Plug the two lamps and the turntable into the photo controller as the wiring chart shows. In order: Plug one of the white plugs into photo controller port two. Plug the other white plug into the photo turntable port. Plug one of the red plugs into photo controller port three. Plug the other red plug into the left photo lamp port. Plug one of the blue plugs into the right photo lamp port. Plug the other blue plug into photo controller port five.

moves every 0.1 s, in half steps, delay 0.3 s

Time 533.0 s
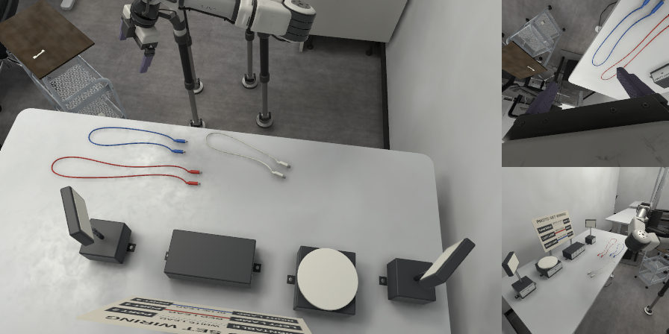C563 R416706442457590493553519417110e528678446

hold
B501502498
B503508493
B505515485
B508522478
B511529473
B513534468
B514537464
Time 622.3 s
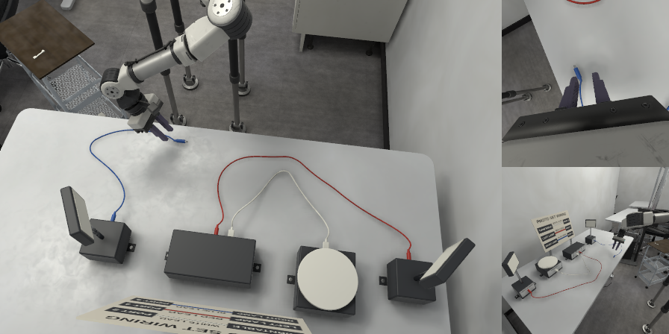C563 R437757408548586485471500404026e487665437

hold
hold
R510518497500492500500
R517536495500486500500
R519542494500484500500
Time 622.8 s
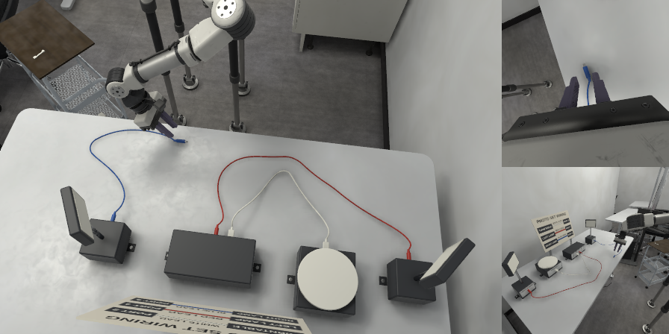C563 R438759412549586487475500403026e489668438

R519540494500486500500
R513534496500490500500
R506526498
R502520499e495506497
R500514500
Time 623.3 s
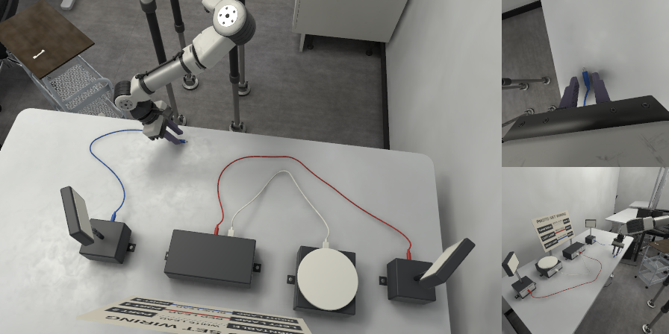C563 R443768410550586494487500401026e489674439

R500508500
hold
hold
R501502502
R501500502501500502474
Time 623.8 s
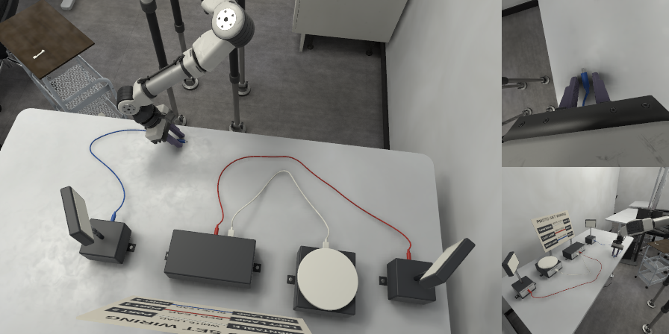C563 R443771410550586494488500401026e489676439

hold
hold
hold
hold
hold
hold
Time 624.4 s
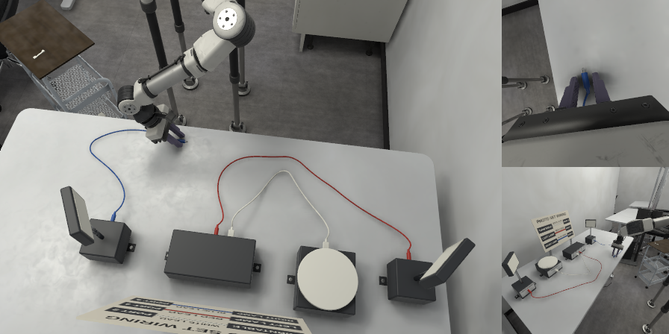C563 R443771411550587494488500401025e489676439

hold
R499496498
R501474491500504500500
R504452480500510500500
R510444463500522500500e508452500
R512448450500536500500e508440500
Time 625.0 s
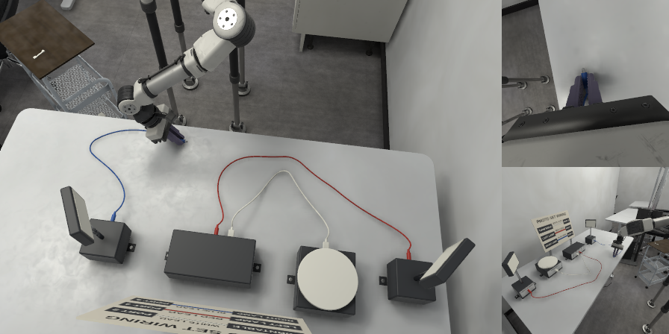C563 R443771410550587494488500401010e489676439

R514452437500546500500
R514456431500552500500
R517464428500554500500
R519476427500554500500e520458517
R521488426498554501500e515466514
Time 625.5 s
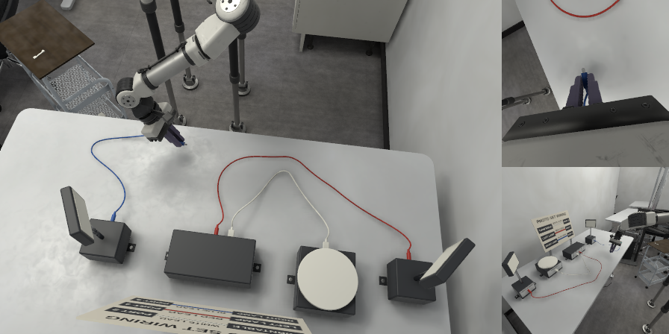C563 R445758400546587481463500407010e492663440

R524498428498554501500e521476519
R524502428500554500500e521486519
R524508430500554500500e515492514
R522508428498554501500e512494511
R522508430498556501500e512494511
